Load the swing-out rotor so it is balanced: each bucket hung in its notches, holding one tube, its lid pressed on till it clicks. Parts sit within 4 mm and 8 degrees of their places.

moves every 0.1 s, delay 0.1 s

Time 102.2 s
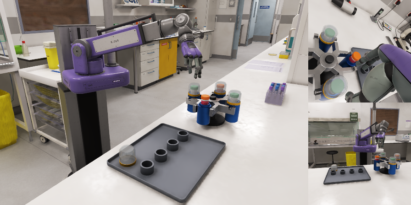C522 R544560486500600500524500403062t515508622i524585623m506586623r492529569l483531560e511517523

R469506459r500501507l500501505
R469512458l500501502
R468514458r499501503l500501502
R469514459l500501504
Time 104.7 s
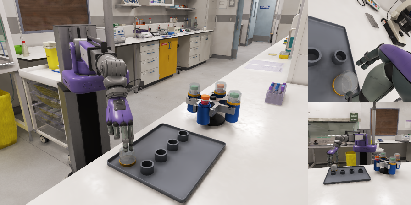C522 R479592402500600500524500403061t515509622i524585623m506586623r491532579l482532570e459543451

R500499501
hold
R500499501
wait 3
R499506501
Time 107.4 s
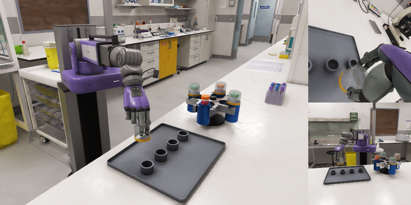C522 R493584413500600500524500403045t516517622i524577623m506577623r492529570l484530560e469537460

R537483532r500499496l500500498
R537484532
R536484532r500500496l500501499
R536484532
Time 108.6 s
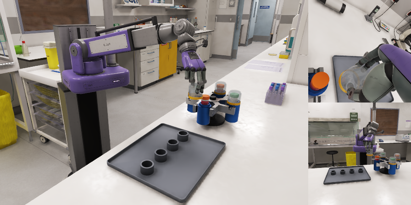C522 R545563455500600499524500403045t516517622i524577623m506577623r492529565l483531556e514519495

R524499522
R516506514
R507505506
R501501502
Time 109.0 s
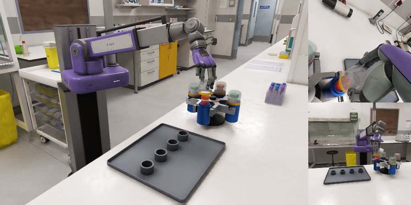C522 R553565461500600500524500403045t514517622i524577623m506577623r492528564l483531556e521519500

hold
hold
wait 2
R498499499
hold
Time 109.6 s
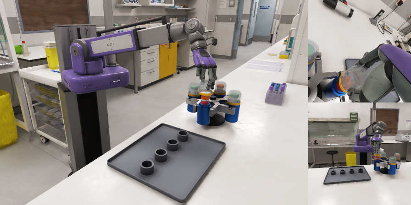C522 R553565461500600500524500403045t514517622i524577623m506577623r492528564l483531556e521519500

hold
hold
R498502500
R498506501500500501500
R499514501
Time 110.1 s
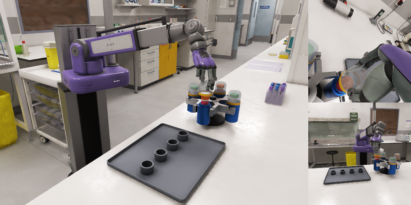C522 R553566461499600500524500403045t514517622i524577623m506577623r492528564l483531556e521521500

R499520501
R499519500
R499513500
R498509500
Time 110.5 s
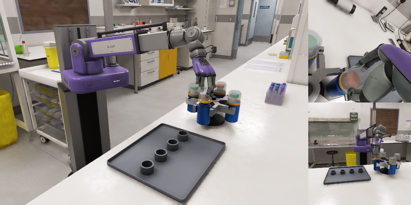C522 R553573461499600500524500403045t514517622i524577623m506577623r492528564l483531556e521526500

R498507500t504535488
R499508500
R499509500
R498508500
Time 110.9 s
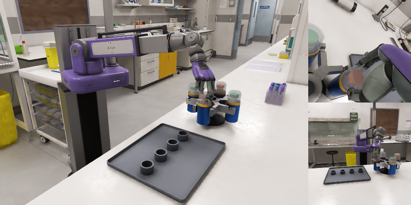C522 R553577461499600500524500403045t515517622i524576623m506577623r492528564l483531556e521530500

R498510500
R499510500
hold
hold
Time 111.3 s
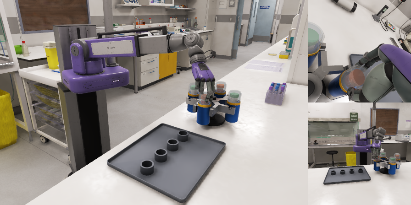C522 R553578461500600499524500403044t515517622i524577623m506577623r492528564l483531556e521531500

R499503500t501518496i499491499m500489498r500500499
R498499500t500500501i500501500m500500501r500500499l500500499
R498498500t500499500m500501500r499500500l500500499
R498497500r499500500l500500501
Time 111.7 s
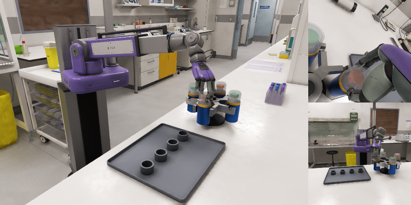C522 R553577461499600500524500403048t515515622i524578623m506579624r492528564l483531556e521530500

R499490500t500500499i500501500m500500499r500500501l500500501
R498479500m500501500r501500500
R497466501t500495500i500505500m500504500r501500500
R494458503t500492500i500507500m500508500r500500504l500499505
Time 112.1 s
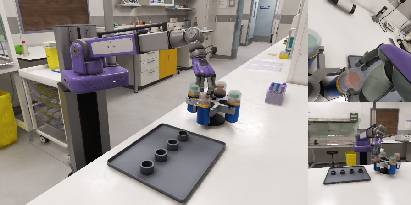C522 R552569462499600500524500403051t516514621i524580623m506581623r493528565l483531556e521523500

R489454507t500494500m500505499r499502509l500500509
R483455512t499498500i499502500m500502500l500500506
R476460516i499500500r499501505l500501508
R473468517r500501503
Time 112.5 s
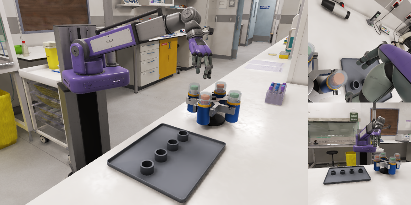C522 R546550466499600500524500403062t515509622i524585623m506585623r492530574l483531564e515508504

R475479516t500501500r500501503l500501503
R481489512500500500500r500501503l500501502
R490496507l500501502
R496498502l500501502
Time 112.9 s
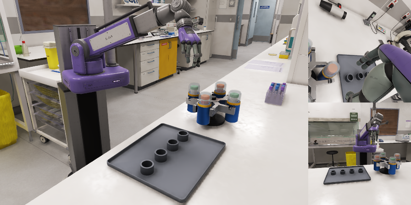C522 R539545471500600500524500403061t515510622i524585623m506585623r492531577l482532568e508504509

Rl500501502
hold
R499500500
Rl500500501
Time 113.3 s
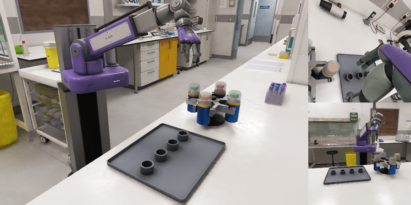C522 R538545472499600500524500403061t515510622i524585623m506585623r492531578l482533570e507503509

hold
hold
hold
hold
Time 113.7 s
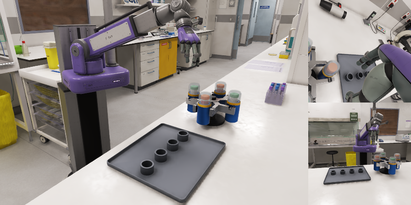C522 R538545472499600500524500403061t515510622i524585623m506585623r492531578l482532570e507503509

done
